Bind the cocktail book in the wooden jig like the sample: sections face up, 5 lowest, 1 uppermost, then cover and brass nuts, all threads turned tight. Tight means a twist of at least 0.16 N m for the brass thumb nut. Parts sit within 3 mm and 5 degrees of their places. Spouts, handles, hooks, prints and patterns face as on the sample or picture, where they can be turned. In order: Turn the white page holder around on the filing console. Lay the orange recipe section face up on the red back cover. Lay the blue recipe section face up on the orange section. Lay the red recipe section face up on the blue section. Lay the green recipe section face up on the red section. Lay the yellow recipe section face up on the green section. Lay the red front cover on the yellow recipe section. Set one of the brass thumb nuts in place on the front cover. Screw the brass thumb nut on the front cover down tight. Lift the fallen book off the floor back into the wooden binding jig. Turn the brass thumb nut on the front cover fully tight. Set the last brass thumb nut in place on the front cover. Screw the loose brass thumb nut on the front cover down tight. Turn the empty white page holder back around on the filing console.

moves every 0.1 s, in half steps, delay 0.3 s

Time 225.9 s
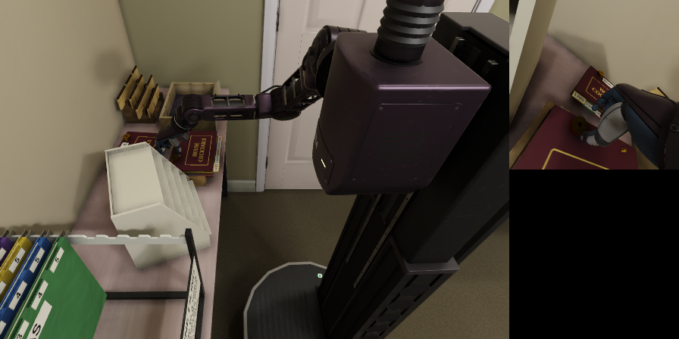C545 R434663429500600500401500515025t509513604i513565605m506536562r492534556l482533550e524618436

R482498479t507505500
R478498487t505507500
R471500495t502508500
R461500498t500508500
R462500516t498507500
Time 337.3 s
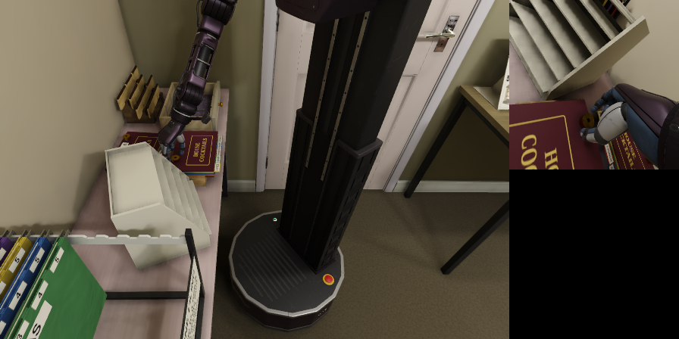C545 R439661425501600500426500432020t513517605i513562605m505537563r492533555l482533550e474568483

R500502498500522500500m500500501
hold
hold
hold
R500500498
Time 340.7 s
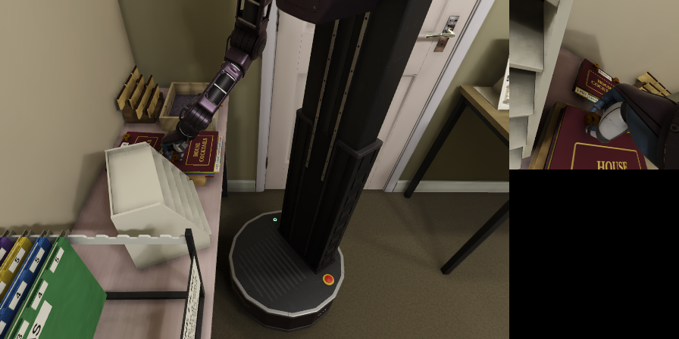C545 R439663425500600500407500537009t508525604i514555605m505538553r492536547l482535543e496584463

hold
R499500496500502500500
Rt509524490i504478491
Rt503509498i501492498
R499500496500500500500t500499500i499501500
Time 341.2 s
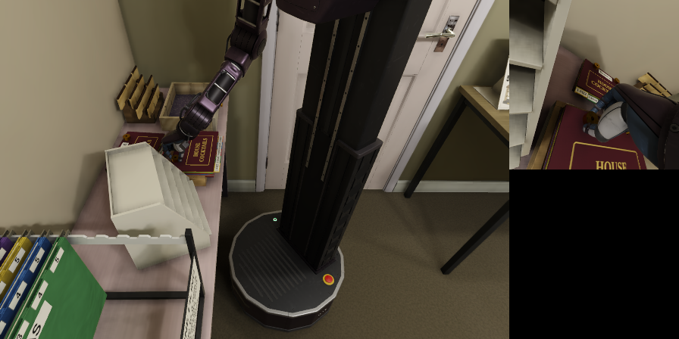C545 R439663425500600500406500535010t512524604i513555605m505538553r492536547l482535543e496584463

R499500496500498500500t499497500i496503500
Rt501495500i499504500
R502500500500498500500t502493500i499506500m500499504r500498502l500498502
Rt501495500i499504500m500500505r500499502l500499502
Rt500498500i499500500m500500505r500498505l500499505
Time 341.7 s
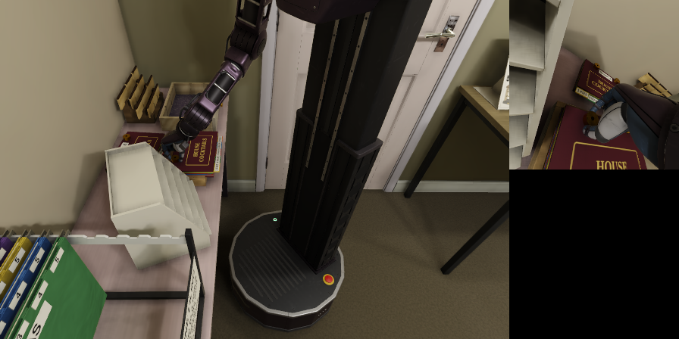C545 R439663424500600500406500535014t511522604i513558605m505538553r492536547l482535543e496584463

Rm500500505l500500503
Rm500499504
R500496498i500501500r500500502l500500501
R500488498i500501500l500500501
R500476498r500500502l500500501
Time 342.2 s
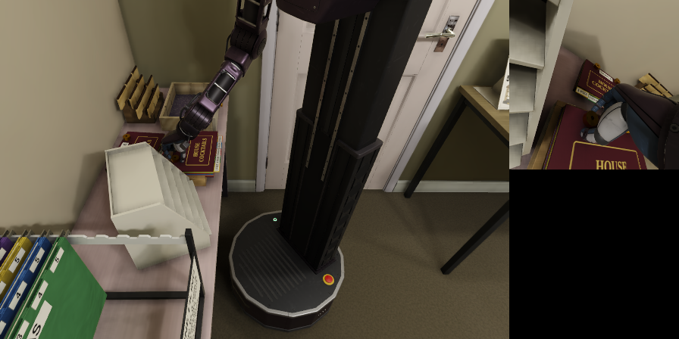C545 R439663425500600500406500534020t512517604i512561605m506537560r492534552l481534547e496584464

R502466498r500500502l501499502
R499456504
R496450515500504500500m500500501r500500501
R493440532498508500500
R487428545496510501500e499474559
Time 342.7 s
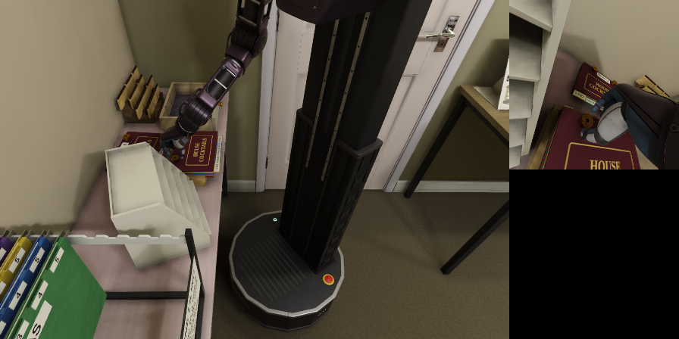C545 R439658424500600500406500534020t512517604i512562605m506536562r492534555l482533549e497584465

R479420560496510503500e493466570
R473420571496512503500
R470422576496512501500
R469422580496512501500
R467426580496512501500
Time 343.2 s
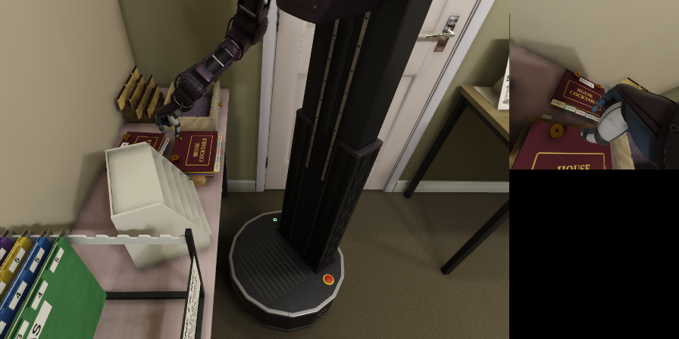C545 R436642434499600497408500540020t512517604i512562605m506536562r492534555l482533550e497579477

R465428583496514501500e484442565
R463430583496514501500
R461430585496512501500
R461434585496512501500
R461434585496512501500
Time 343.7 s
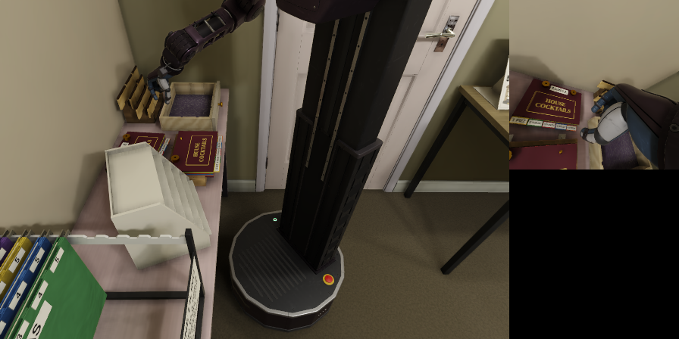C545 R428625454498600493413502550020t512517604i512562605m506536562r492534555l482533550e495567493

R459436586496512503500e495440543
R459436586496512503500
R460436588496512503500
R460436590496514501500
R460438588496514501500
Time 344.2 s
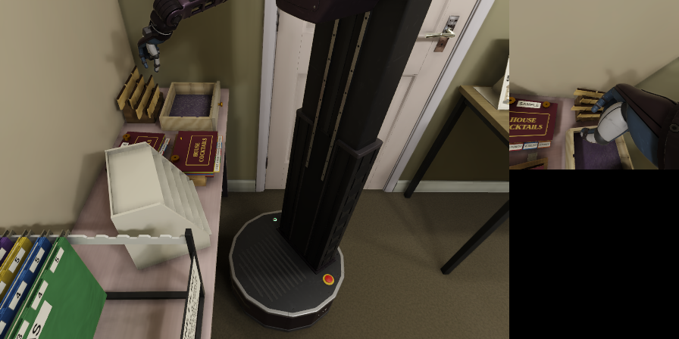C545 R418609475496599490418503558020t512517604i512562605m506536562r492534555l482533550e493553505

R458440588496512501500e490464516
R459442586496512503500e488466512
R462446579498512502500
R469452568498512500500
R475462555496512501500
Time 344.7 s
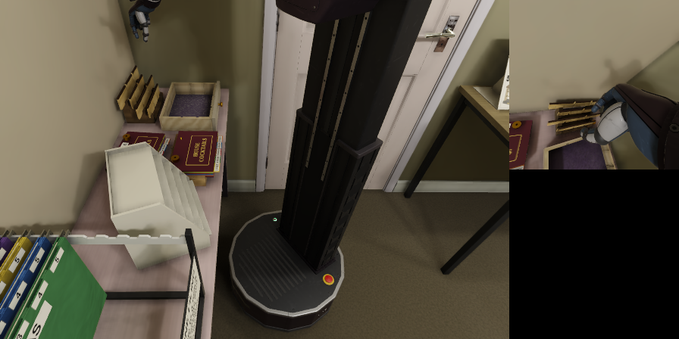C545 R408594496495599486425505566020t512517604i512562605m506536562r492534555l482533550e492543511

R480472540496510501500
R488482526498508502500
R494490513500506502500
R499494504
hold
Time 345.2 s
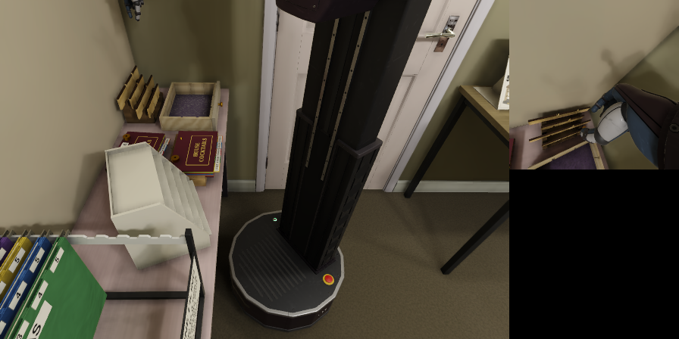C545 R401585511493598483431507572020t512517604i512562605m506536562r492534555l482533550e489538512

hold
hold
B497498500
B487494501
B472488502
R505500505 B458482503
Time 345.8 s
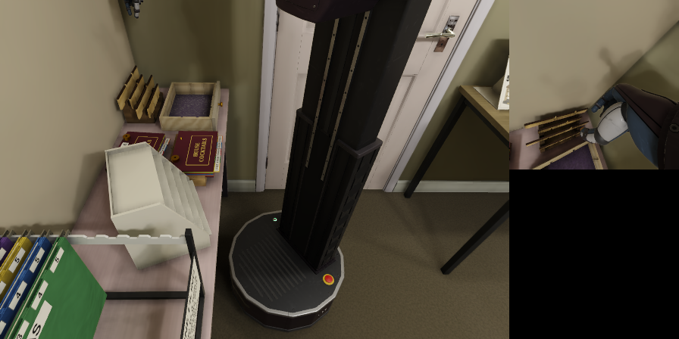C545 R401584512491598483432507573020t512517604i512562605m506536562r492534555l482533550e489538512

B449477503
B446475503
B448476503
B455480503
B466484503
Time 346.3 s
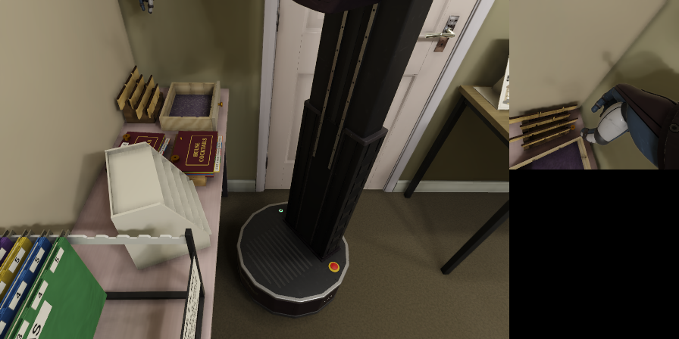C545 R410584528491598483432507573020t512517604i512562605m506536562r492534555l482533550e497538526

B480491502
R496498490
hold
hold
hold
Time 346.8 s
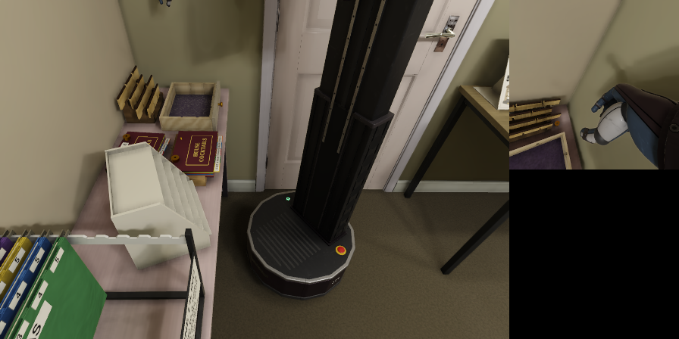C545 R420584545491598483431507572020t512517604i512562605m506536562r492534555l482533550e507538545

hold
hold
hold
hold
hold
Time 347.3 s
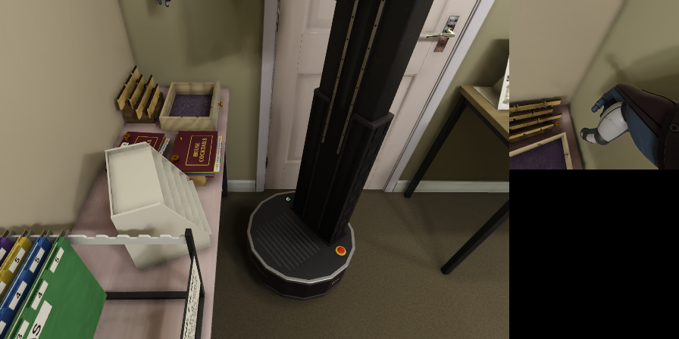C545 R419584543492598483431507572020t512517604i512562605m506536562r492534555l482533550e507538545

hold
hold
hold
R500506498e498508500
R499518496e498518500
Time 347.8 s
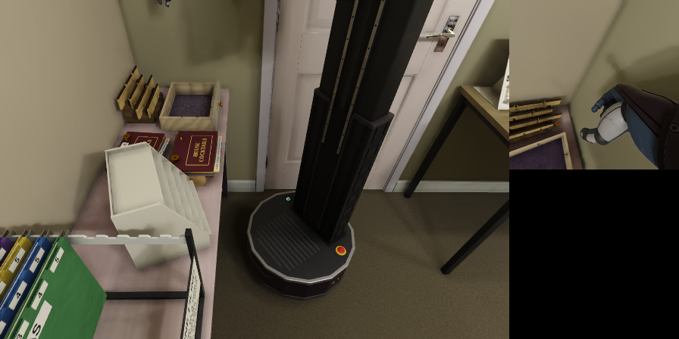C545 R419584543492598483431507572020t512517604i512562605m506536562r492534555l482533550e507538545

R501530496e498530500
R501538496e500540500
R502548498e500548498
R500556498e498550498
R500556498e498550498
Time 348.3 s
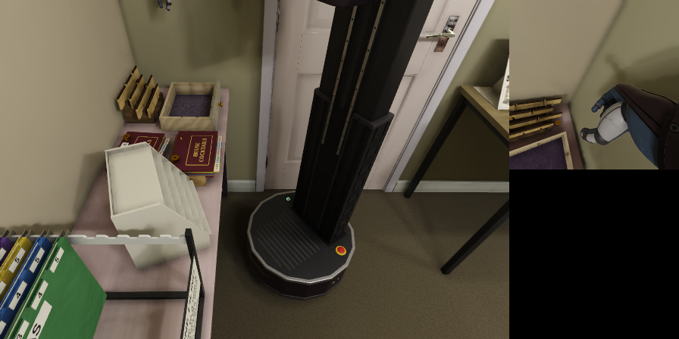C545 R419588543492598483431507572020t512517604i512562605m506536562r492534555l482533550e507541545

R500552498e498550498
R500546498e500548500
R501548496e498548500
R501548496e498550500
R499548496e498550498
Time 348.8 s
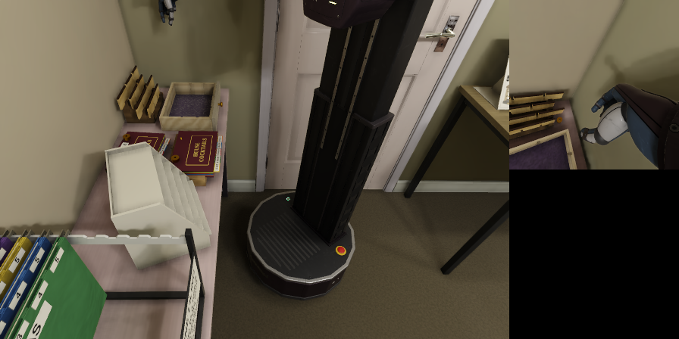C545 R419601543492598483431507572020t512517604i512562605m506536562r492534555l482533550e507553545

R500546498e498548498
R500544498e498544500
R502546498e500546500
R502544498e498546500
R502546498e498548500
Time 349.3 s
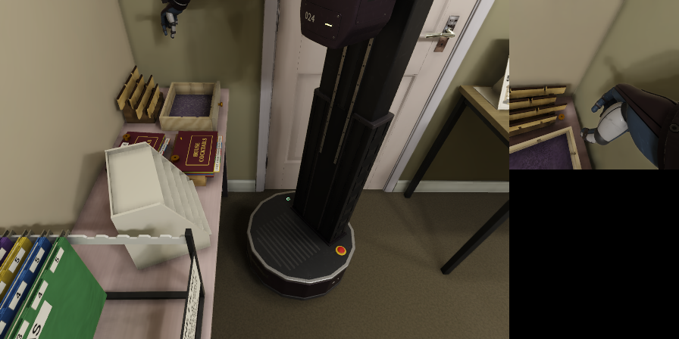C545 R419612543492598483431507572020t512517604i512562605m506536562r492534555l482533550e507564545

R500548498e498550500
R499546496e498550500
R499548496e498550500
R502548498e498550500
R502552498e500552498
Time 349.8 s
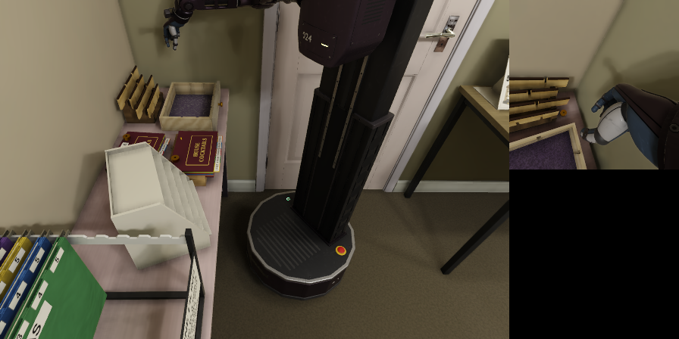C545 R419624543492598483431507572020t512517604i512562605m506536562r492534555l482533550e507576545

R500546498e498548498
R500544498e498544500
R500542498e498546500
R502542498e500546500
R500534498e498542500
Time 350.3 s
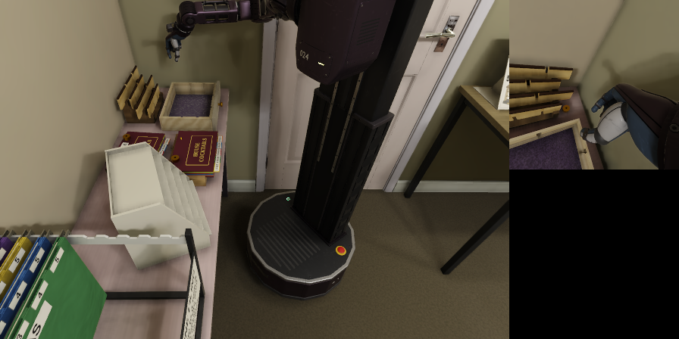C545 R419635543492598483431507572020t512517604i512562605m506536562r492534555l482533550e507588545

R500524498e498530502
Re498518500
hold
R502500498
hold
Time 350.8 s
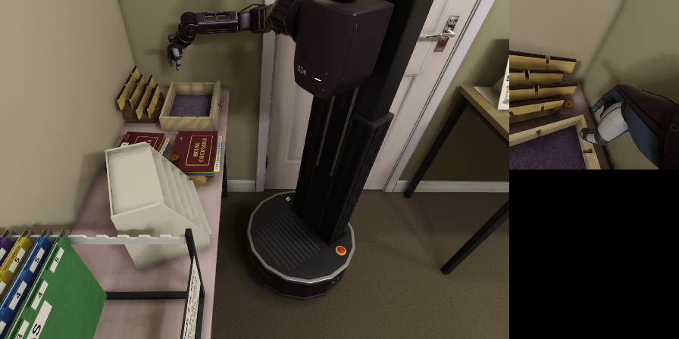C545 R419644543492598483431507572020t512517604i512562605m506536562r492534555l482533550e507597545

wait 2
R492504503500498502500
R483510509
R472516513499494504500
R464522516497492507500
R460532517497492507500
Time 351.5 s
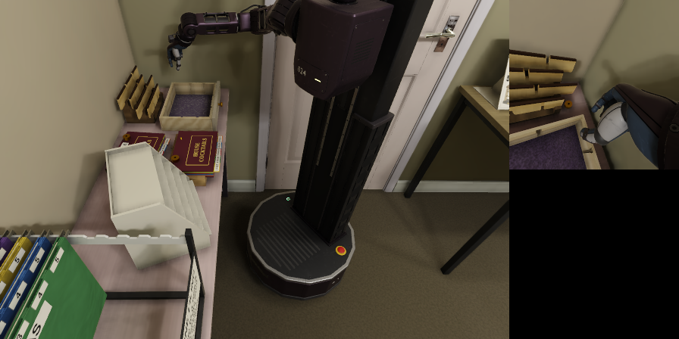C545 R419644544491598483431506572020t512517604i512562605m506536562r492534555l482533550e507598545

R458540517497494507500
R458546513499494506500
R461550510499492506500
R467552507499492506500
R470554505497492507500
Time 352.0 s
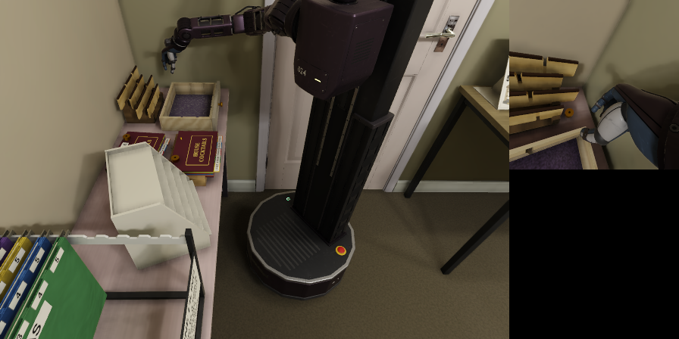C545 R410650548489597480427505568020t512517604i512562605m506536562r492534555l482533550e501599543

R472554501497492509500
R475552498497492509500
R481546495499494506500
R487538494499494506500
R491528495499494504500
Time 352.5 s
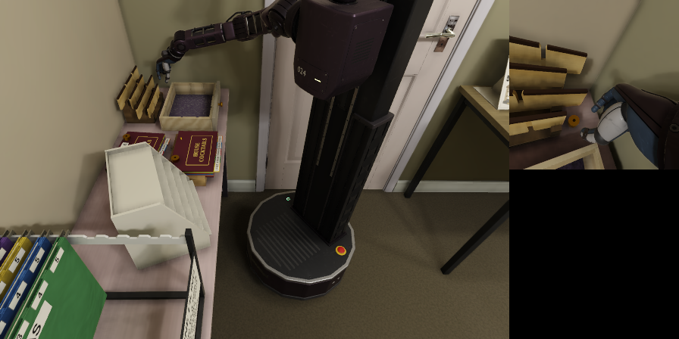C545 R402663550485596477422503563020t512517604i512562605m506536562r492534555l482533550e492602537

R495520497
R497508496500498502500
hold
hold
hold
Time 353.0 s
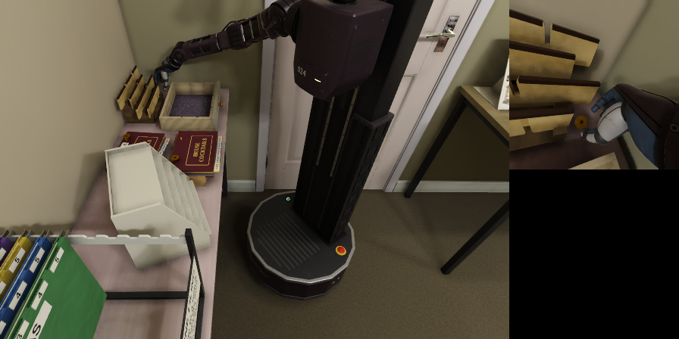C545 R398672549482595475419500559020t512517604i512562605m506536562r492534555l482533550e487608531

hold
hold
R504498497
hold
R504498499
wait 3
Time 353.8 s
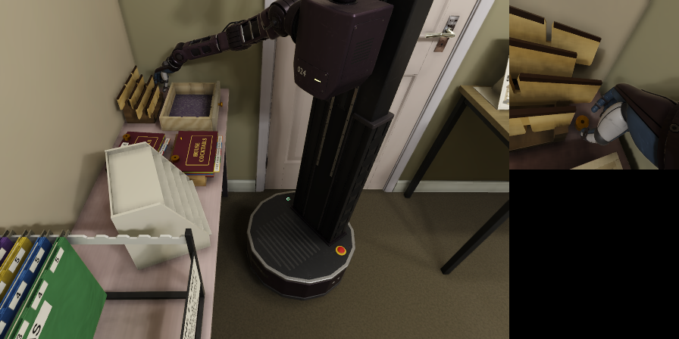C545 R398672549482595475419500559020t512517604i512562605m506536562r492534555l482533550e487608531

R501504496
R499512494
R499522492
R496526490i500499500
R496522490t501505499i501494499m500501499
R497516492t500500501i500499500m500501500
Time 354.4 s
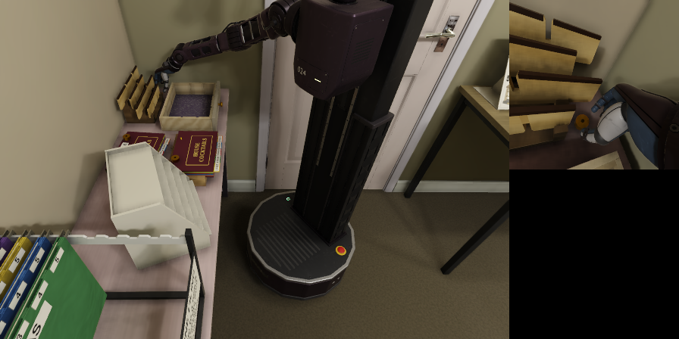C545 R398673549482595475419500559020t512517604i512562605m506536562r492534555l482533550e487609530

R501508496
R501502496t500498500
hold
Rt500506500i500495500
Rt500505500
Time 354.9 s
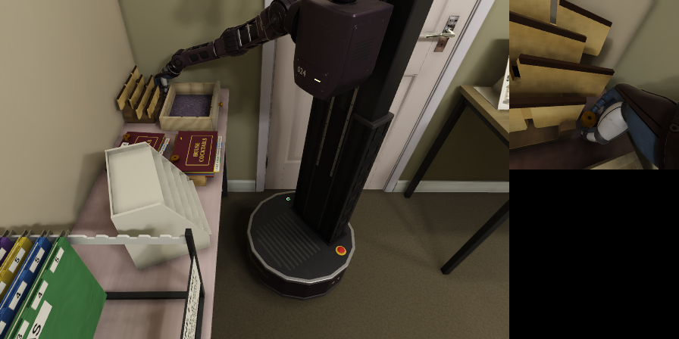C545 R397678548482595475419500559019t512518605i513561605m506537562r492534555l482533550e484611526

Ri500494500
Rt500504500i500494500
Rt500503499i500496499
Rt501510497i502490497m500500498r500500498l500500499
Rt502517495i503485495m500500497l500500498
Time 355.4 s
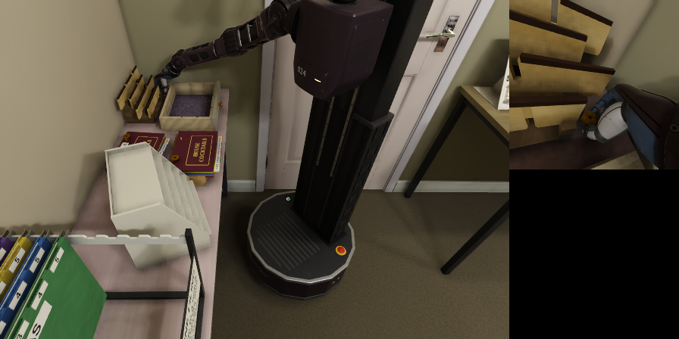C545 R397679547482595475419500559013t513521605i512557606m506537562r492534555l482533550e484612526

Rt502518494i503484494r500500497l501500498
Rt501518495i502483494m500500497l501500498
R504490499r500500498l501500498
R504482501m500500497r500500498l500500498
R507470503r500500498l500500498
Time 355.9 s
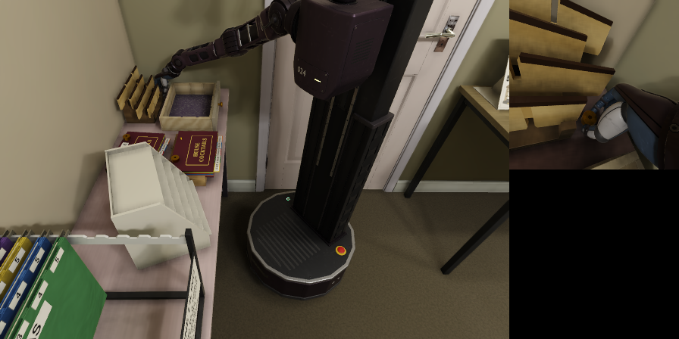C545 R397679548482595475419500559011t513523604i513555605m506537559r492534553l483533548e484612526

R507466503
R506474501m500500498r500500498l500500498e507480521
hold
hold
Rm500500498r500501499l500501499
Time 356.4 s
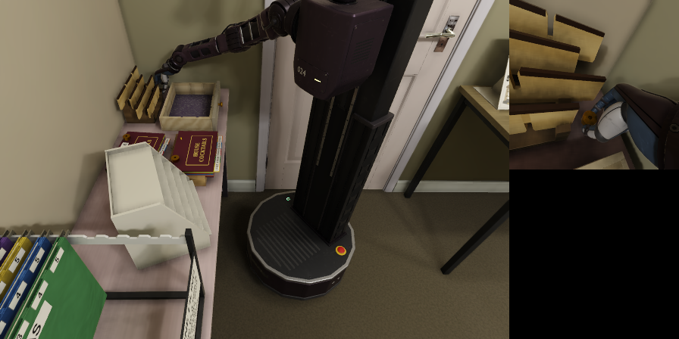C545 R398674549482595475419500559011t513523604i513555605m506537556r492534550l482533545e486609530

hold
R504492497
R506484501500502498500
R511476502502504498500m500501499r499501499l500501500
R514468502501506496500
R518460499501506496500
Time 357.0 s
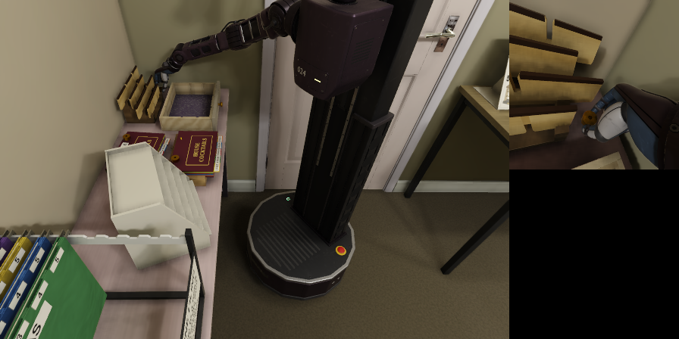C545 R398673549482595475419500559011t513523604i513555605m506537553r492534548l482534543e487607531

R520452499503506493500
R524446498503508493500
R528444495503508493500
R533442493501508494500
R537444490503508493500
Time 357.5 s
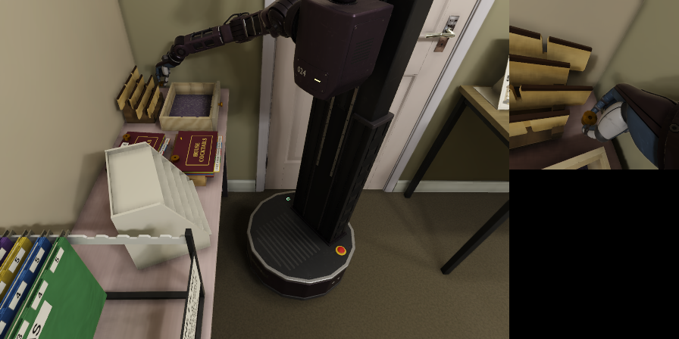C545 R401665550484596477422502562011t513523604i513555605m506538552r491535547l482535543e491602537

R540446487503508493500
R542452483503508493500
R541456479503506493500e536508508
R541458477503506493500e531516503
R531466481501506494500
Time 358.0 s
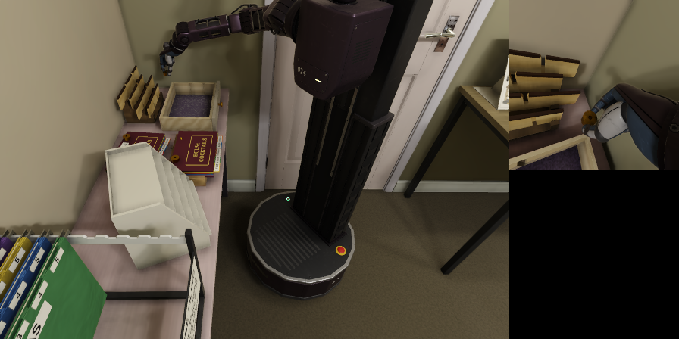C545 R409652548487597480426504568011t513523604i513555605m506538552r491535547l482535543e499597543

R518480489
hold
hold
hold
hold
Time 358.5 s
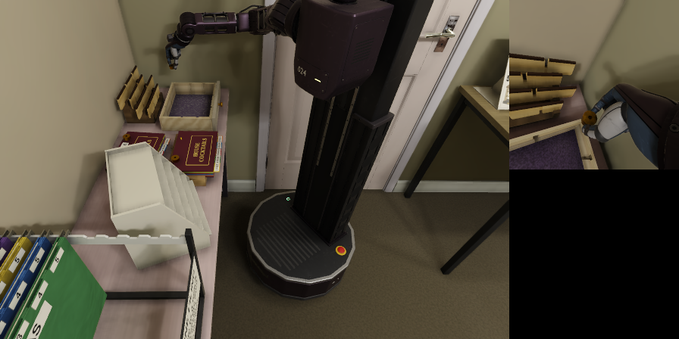C545 R417644545491598482430506571011t513523604i513555605m506538552r491535547l482535543e506598545

hold
R497500496
hold
hold
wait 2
R502494498
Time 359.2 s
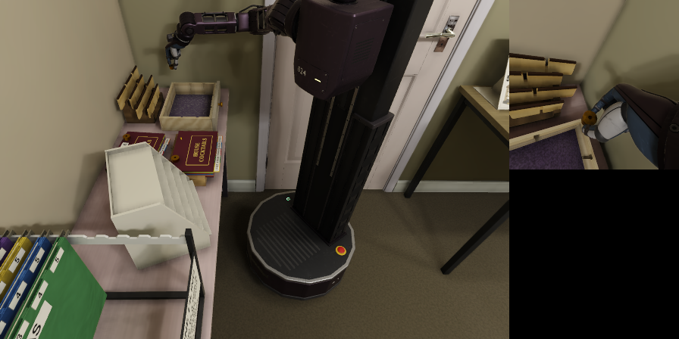C545 R417644545491598482430507571011t513523604i513555605m506538552r491535547l482535543e506598545

R500484498e498484500
R500470498e498468500
R499456496e498456500
R502448498e500456500
R502446498e500456500
R502448498e500454500
R500450498e498452500
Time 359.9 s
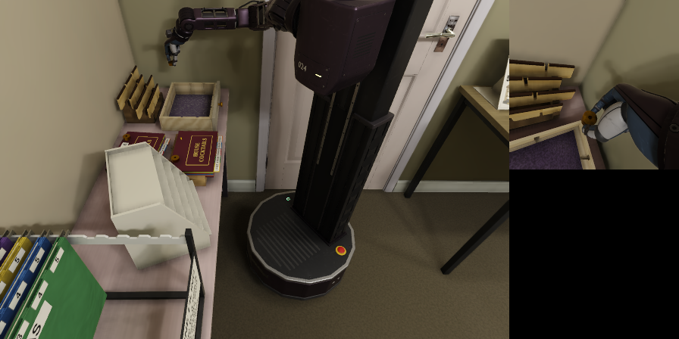C545 R417639545491598482430507571011t513523604i513555605m506538552r491535547l482535543e505594545

R500454498e498454500
R500458498e498456500
R502458498e500458498
R502452498e500454498
R501448496e500450500
